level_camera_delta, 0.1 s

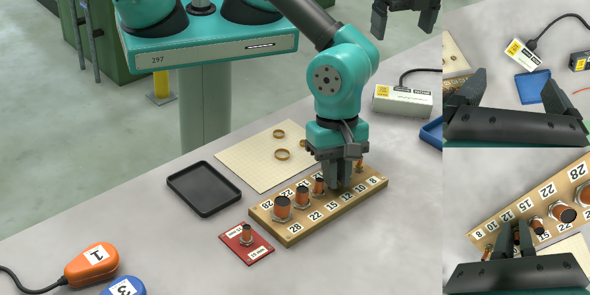R 201 682 775, 7 97 -25, -97 0 -26, 13. L 355 537 1055, 0 100 0, 97 0 26, 94. Camera 729, 0 62 78, 100 0 0

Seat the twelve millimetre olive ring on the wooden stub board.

R500504500500500500487 L500500500
